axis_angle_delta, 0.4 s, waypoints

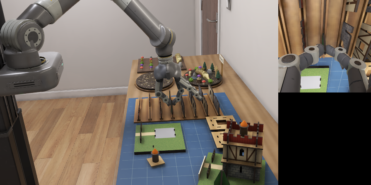R 602 52 76, 8 -1 -100, 99 -14 9, 0, tips 0 -11 175, 30 117 164, 0 9 177, -30 119 162. Base. Camera 357 -1173 624, 8 92 -37, 99 -12 -8

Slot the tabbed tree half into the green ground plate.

position: -1.7 -3.0 2.9; rotation: 0.17 -0.54 -0.82 0.5; gripper: 0.0; thumb: 0.0 1.9 -1.0; index: 0.0 -1.1 0.8; middle: 0.0 -3.0 -1.7; ring: 0.0 -1.3 0.8
base: 0.0 0.0 0.1
